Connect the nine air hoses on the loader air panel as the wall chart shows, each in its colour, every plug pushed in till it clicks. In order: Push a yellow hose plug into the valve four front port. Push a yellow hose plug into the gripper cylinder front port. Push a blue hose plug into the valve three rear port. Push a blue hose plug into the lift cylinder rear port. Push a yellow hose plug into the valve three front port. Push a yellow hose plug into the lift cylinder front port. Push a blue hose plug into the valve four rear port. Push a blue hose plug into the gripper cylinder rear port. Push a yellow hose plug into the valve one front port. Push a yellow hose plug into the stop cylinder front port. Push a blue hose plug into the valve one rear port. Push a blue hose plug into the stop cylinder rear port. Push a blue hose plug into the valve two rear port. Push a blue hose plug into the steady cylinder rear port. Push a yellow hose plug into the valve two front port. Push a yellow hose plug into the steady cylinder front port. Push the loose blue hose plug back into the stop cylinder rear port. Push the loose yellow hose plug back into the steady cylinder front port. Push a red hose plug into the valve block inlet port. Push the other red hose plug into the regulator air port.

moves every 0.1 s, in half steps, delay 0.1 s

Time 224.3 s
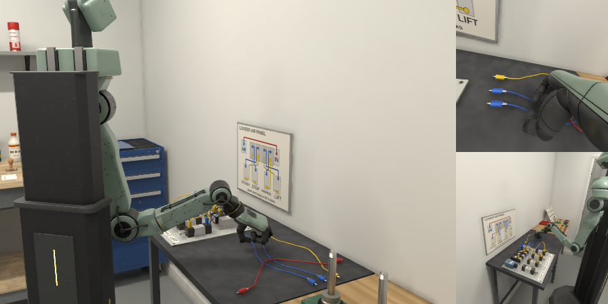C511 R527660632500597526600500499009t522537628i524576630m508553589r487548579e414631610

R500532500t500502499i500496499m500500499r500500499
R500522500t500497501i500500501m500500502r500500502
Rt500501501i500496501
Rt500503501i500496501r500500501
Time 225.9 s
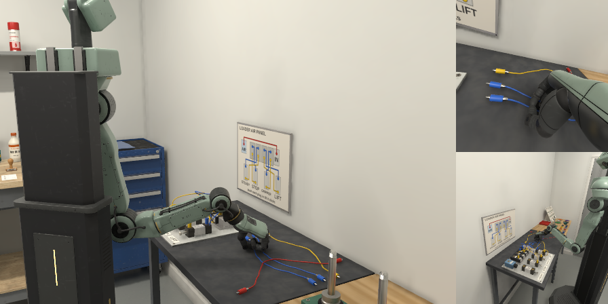C511 R527664632501597526600500499000t522546629i525562631m508553590r487548580e413631610

R496494497t502513493i503486491m500499496r500500496
R494486492t502514492i503485490
R483484480t501513493i501487491m500500496r500500496
R473492469t501509495i502491494m500500496
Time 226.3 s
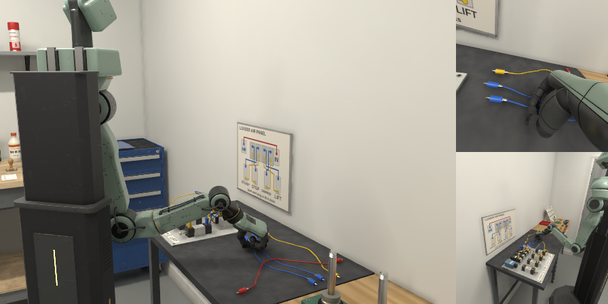C511 R525662630500597526600500499000t522546629i525562631m508552585r487548575e411631610

R478504475t501507496i502493495m500500496r500500497
R489514488i500492495m500500497r500500497
R497512495t498503497i497497496m500500501r500501500
Rt499495499i498507499m500500505r500500504
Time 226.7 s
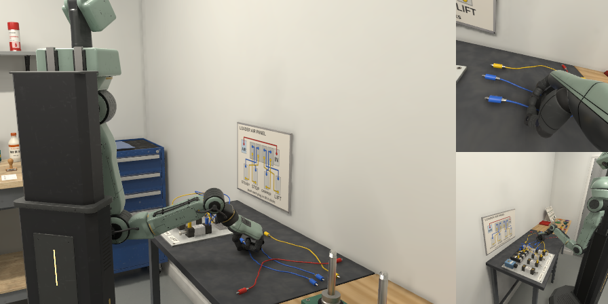C511 R522664626501597526600500499000t522546629i525562631m508552581r487548572e408632609

Rt500489501i498516499m500500504r500499507
Rt499487502i497517500m500501506r500500506
Rt500492501i498511501
hold
